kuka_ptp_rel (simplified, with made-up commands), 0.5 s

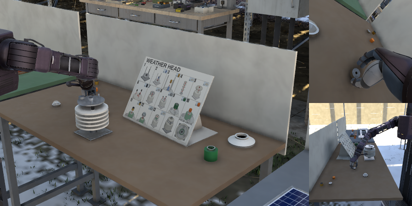R joints 69 12 -98 57 57 -33 33, 619 29 25, 3 2 -100, 86 51 3, 36, tips 12 15 104, 20 64 105, 5 64 106, -8 34 56, -18 33 50. Torso joints 755. Base. Camera -933 -1254 791, 81 47 -36, 50 -87 -1

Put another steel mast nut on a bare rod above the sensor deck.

PTP_REL {A1 -0.93, A2 -0.77, A3 0.05, A4 -1.95, A5 0.36, A6 1.03, A7 -1.10}
